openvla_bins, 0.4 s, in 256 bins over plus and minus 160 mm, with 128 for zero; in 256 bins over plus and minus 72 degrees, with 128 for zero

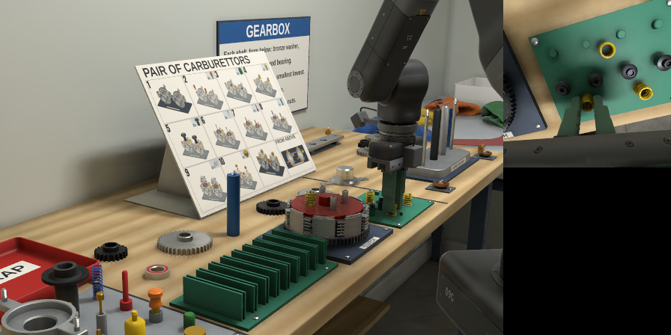R 256 66 1216, -1 97 25, 69 -18 70, 17. Base. Camera 394, 1 -97 -26

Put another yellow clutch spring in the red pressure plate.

121 103 114 128 133 129 22 128 128 128
